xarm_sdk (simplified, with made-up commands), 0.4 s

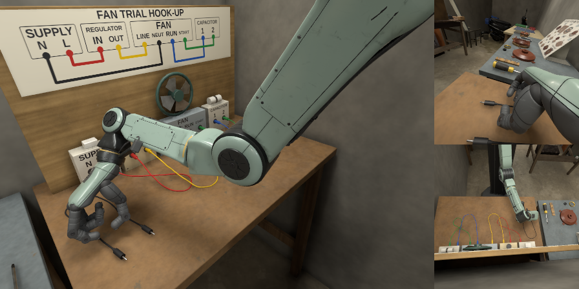R 441 342 34, -40 -6 -91, -13 99 0, 12, tips 22 34 129, 23 79 130, 8 52 90, -13 48 79. Base. Camera -18 317 465, 75 -46 -48, -54 -84 -4
arm.set_servo_cartesian([440.6, 341.7, 33.7, -179.8, -24.1, -172.4])
arm.set_gripper_position(90)
arm.move_thumb(22.3, 34.2, 128.9)
arm.move_index(23.2, 78.7, 130.3)
arm.move_middle(7.8, 52.3, 89.7)
arm.move_ring(-13.3, 48.2, 79.4)
base.move(0.0, 0.0, 0.0)

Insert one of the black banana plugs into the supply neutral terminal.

arm.set_servo_cartesian([427.1, 339.5, 24.7, -179.7, -24.1, -171.7])
arm.move_thumb(22.2, 34.1, 128.9)
arm.move_index(23.2, 78.2, 130.3)
arm.move_middle(7.7, 52.5, 89.9)
arm.move_ring(-13.3, 48.1, 79.4)
